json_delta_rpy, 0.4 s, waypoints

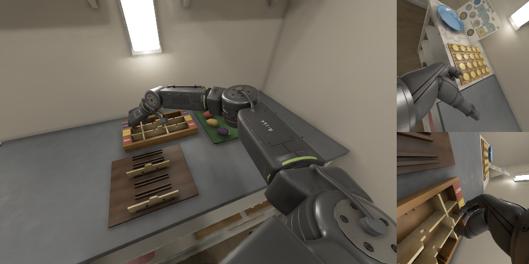R 704 -107 933, 56 -12 -82, 9 99 -9, 21, tips 13 22 104, 20 56 106, 5 56 105, -8 34 55, -18 33 50. L 422 606 1056, 69 -68 -25, -50 -70 50, 81, tips 13 10 103, 18 -89 104, 3 -90 105, -11 -90 102, -24 -88 86. Base. Head -33 42. Camera 124 -43 1358, 62 -40 -67, -54 -84 0

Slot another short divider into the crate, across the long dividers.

{"right": {"position": {"x": -118.2, "y": 21.5, "z": 36.2}, "rotation": {"roll": 1.8, "pitch": 0.9, "yaw": 28.9}, "thumb": {"thumb_x": 0.0, "thumb_y": -0.1, "thumb_z": 0.0}, "index": {"index_x": 0.0, "index_y": 0.6, "index_z": 0.0}, "middle": {"middle_x": 0.0, "middle_y": -0.1, "middle_z": 0.0}, "ring": {"ring_x": 0.0, "ring_y": 0.0, "ring_z": 0.2}, "little": {"little_x": 0.3, "little_y": 0.1, "little_z": -0.6}}, "left": {"position": {"x": -0.5, "y": -0.3, "z": 0.4}}}
